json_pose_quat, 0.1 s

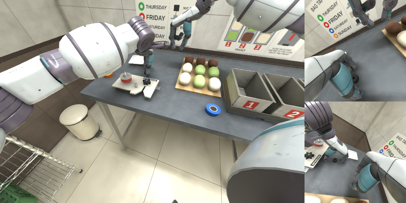R 670 -506 1002, -1 0 -100, 94 35 0, 7, tips 21 39 153, 24 78 155, 9 54 93. L 727 -353 880, 1 0 -100, -83 56 -1, 72, tips 22 -10 153, 30 -103 155, 5 -103 155. Base. Camera 244 -46 1227, 56 -39 -73, -57 -82 0
{"right": {"position": [0.670, -0.506, 1.002], "rotation": [0.004, -0.570, -0.822, 0.000], "gripper": 0.007, "thumb": [0.021, 0.039, 0.153], "index": [0.024, 0.078, 0.155], "middle": [0.009, 0.054, 0.093]}, "left": {"position": [0.727, -0.353, 0.880], "rotation": [0.002, -0.468, 0.884, -0.002], "gripper": 0.072, "thumb": [0.022, -0.010, 0.153], "index": [0.030, -0.103, 0.155], "middle": [0.005, -0.103, 0.155]}, "base": [0.000, 0.000, 0.000]}

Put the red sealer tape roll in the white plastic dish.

{"right": {"thumb": [0.021, 0.039, 0.154], "index": [0.024, 0.077, 0.154], "middle": [0.009, 0.054, 0.094]}, "left": {"gripper": 0.076, "thumb": [0.021, -0.009, 0.153], "index": [0.030, -0.106, 0.155], "middle": [0.005, -0.106, 0.155]}}
